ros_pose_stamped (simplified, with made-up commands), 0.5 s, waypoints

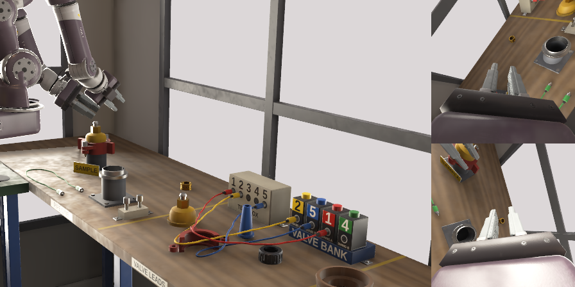R 418 -165 306, 78 27 -57, 62 -27 73, 25. L 445 -12 253, 59 -58 -56, -79 -27 -55, 25. Base. Camera -833 -1654 631, 74 63 -23, 66 -75 3
right_pose: {position: {x: 0.4178, y: -0.1649, z: 0.3064}, orientation: {x: 0.670, y: 0.578, z: 0.432, w: 0.173}}
right_gripper: {position: 0.0254}
left_pose: {position: {x: 0.4451, y: -0.0125, z: 0.2531}, orientation: {x: 0.645, y: -0.605, z: 0.466, w: 0.012}}
left_gripper: {position: 0.0252}
base: {forward: 0.0000, left: 0.0000, turn_left: 0.000}

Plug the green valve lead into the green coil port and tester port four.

right_pose: {position: {x: 0.4163, y: -0.1698, z: 0.3063}, orientation: {x: 0.670, y: 0.577, z: 0.434, w: 0.172}}
left_pose: {position: {x: 0.4437, y: -0.0172, z: 0.2537}, orientation: {x: 0.645, y: -0.606, z: 0.466, w: 0.010}}
base: {forward: -0.0004, left: -0.0011, turn_left: 0.000}
